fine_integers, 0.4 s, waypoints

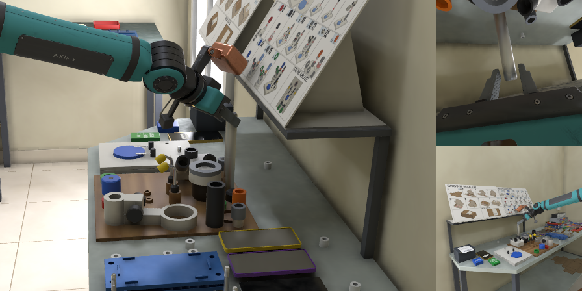R 755 -48 188, 77 15 -62, -20 98 0, 35. Camera 51 -1216 637, 47 81 -35, 87 -49 4
75480,-4779,18769,-2199,22289,1062,3452

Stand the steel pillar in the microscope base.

76265,-4530,18136,-2185,22212,1101,1452
